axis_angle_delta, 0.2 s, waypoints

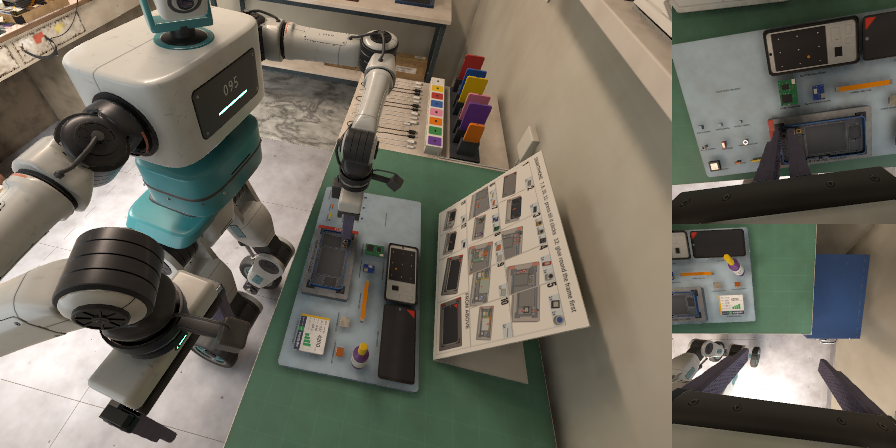R 338 -434 1014, 0 0 -100, 0 -100 0, 128. L 409 13 853, 0 1 -100, 19 -98 -1, 12. Base. Camera 530 -505 1505, -18 62 -77, 93 35 6

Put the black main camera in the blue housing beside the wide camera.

right position: 0.0 0.0 0.0
left position: 0.1 0.0 -0.2; rotation: -0.82 -0.53 -0.21 0.3; gripper: 0.9
base: 0.0 0.0 0.0
